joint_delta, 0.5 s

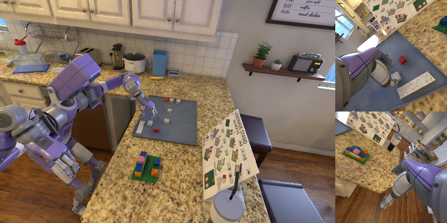R joints 141 81 -54 119 -83 107 -142, 382 -334 245, 0 0 -100, 100 0 0, 96, tips 15 -12 123, 21 106 124, 4 106 125, -13 107 122. L joints 131 68 -81 128 69 -87 67, 486 239 83, -1 0 -100, -99 -14 1, 40, tips 15 -19 124, 24 -74 125, 6 -74 125, -10 -40 66. Torso joints 340. Base. Camera 811 -610 782, -18 79 -58, 96 27 8

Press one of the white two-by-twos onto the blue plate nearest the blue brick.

R500499500500500501500500 L493541506503506512464501t500500500m500499500r500500500 B500500500
